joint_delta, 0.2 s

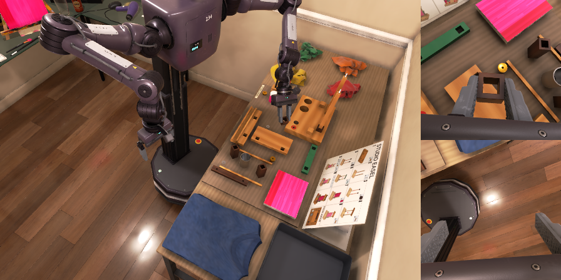R joints 13 119 -20 130 -68 18 125, 322 -401 1147, 0 0 -100, 0 -100 0, 110. L joints 75 63 -103 112 -32 -21 -81, 512 179 1004, 48 -31 -82, -46 -89 7, 31. Torso joints 886. Base. Camera 865 -723 2000, -41 45 -80, 71 70 3

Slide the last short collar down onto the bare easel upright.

R498499500500500498500500 L534561511509460494559469
